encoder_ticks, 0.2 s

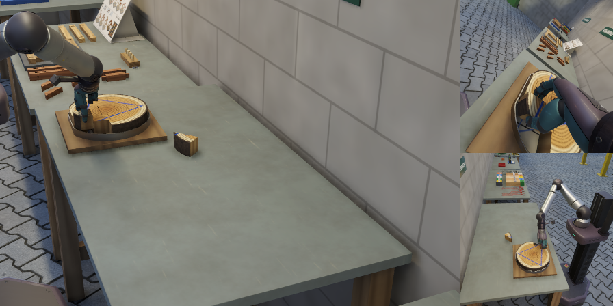R joints 69 69 65 121 -34 32 -74, 393 37 92, 1 9 -100, 15 98 9, 41, tips 16 18 124, 24 74 125, 7 74 125, -10 43 56, -22 41 51. Torso joints 770. Base. Camera -149 -1881 892, 44 78 -44, 87 -49 1
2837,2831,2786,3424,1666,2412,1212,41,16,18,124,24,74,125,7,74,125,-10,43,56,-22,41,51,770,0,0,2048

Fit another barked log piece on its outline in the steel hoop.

2920,2965,2796,3389,1680,2470,1101,26,17,44,118,23,61,122,6,62,121,-10,43,56,-21,41,52,770,0,0,2048
